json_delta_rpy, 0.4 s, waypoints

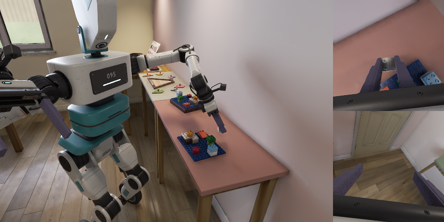R 357 -409 318, 82 -6 -56, 14 -94 31, 128. L 589 250 79, 44 23 -87, 45 -89 0, 31. Base. Camera 775 -547 554, -48 76 -44, 85 53 0

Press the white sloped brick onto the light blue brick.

{"right": {"position": {"x": 0.0, "y": 0.1, "z": 0.1}}, "left": {"position": {"x": -0.9, "y": -49.2, "z": 8.9}, "rotation": {"roll": -0.1, "pitch": 0.0, "yaw": -25.3}, "grip": 0.14}, "base": {"forward": 0.2, "left": 0.1, "turn_left": 0.0}}
